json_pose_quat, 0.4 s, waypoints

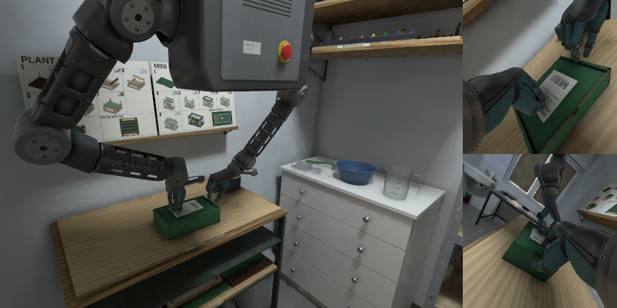R 276 -124 965, 2 42 -90, 4 90 43, 12, tips 15 28 125, 15 66 125, 6 43 74, -10 41 66. L 279 31 969, 3 -2 -100, -92 38 -4, 0, tips 16 -43 122, 21 -55 124, 4 -56 124, -13 -59 122. Base. Camera -505 443 1446, 73 -62 -29, -64 -77 2
{"right": {"position": [0.276, -0.124, 0.965], "rotation": [0.006, 0.021, 0.976, 0.218], "gripper": 0.012, "thumb": [0.015, 0.028, 0.125], "index": [0.015, 0.066, 0.125], "middle": [0.006, 0.043, 0.074], "ring": [-0.010, 0.041, 0.066]}, "left": {"position": [0.279, 0.031, 0.969], "rotation": [0.007, -0.554, 0.832, -0.017], "gripper": 0.000, "thumb": [0.016, -0.043, 0.122], "index": [0.021, -0.055, 0.124], "middle": [0.004, -0.056, 0.124], "ring": [-0.013, -0.059, 0.122]}, "base": [0.000, 0.000, 0.000]}

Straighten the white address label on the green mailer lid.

{"right": {"position": [0.275, -0.123, 0.955], "rotation": [0.007, 0.021, 0.976, 0.217], "thumb": [0.016, 0.028, 0.124]}, "left": {"position": [0.275, 0.034, 0.963], "rotation": [0.006, -0.554, 0.832, -0.011], "gripper": 0.013, "thumb": [0.015, -0.032, 0.125], "index": [0.021, -0.060, 0.127], "middle": [0.004, -0.061, 0.127]}}
